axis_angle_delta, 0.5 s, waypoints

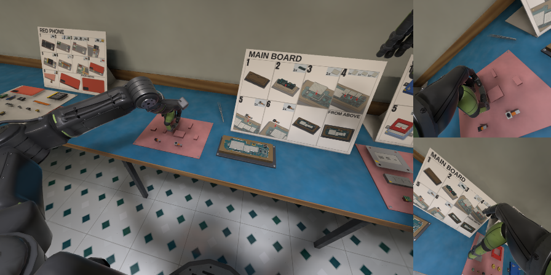R 533 -253 326, 0 0 -100, 100 0 0, 96, tips 15 -12 123, 21 106 124, 4 106 125, -13 107 122, -28 104 102. L 531 271 36, 1 0 -100, -100 0 -1, 10, tips 17 -29 107, 18 -64 108, 7 -44 65, -10 -42 57, -22 -41 52. Base. Head 16 44. Camera 101 23 443, 69 20 -70, 27 -96 0

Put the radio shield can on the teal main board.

right position: 0.0 -0.1 0.0; rotation: 0.66 -0.75 0.03 0.1
left position: -1.2 -20.5 0.3; rotation: 0.72 0.33 -0.60 0.8; gripper: 0.0; thumb: 0.0 -0.3 -0.2; index: 0.1 0.3 -0.2; middle: 0.0 0.0 0.0; ring: 0.0 0.0 0.0; little: 0.1 0.0 0.0
base: 0.0 0.0 0.0
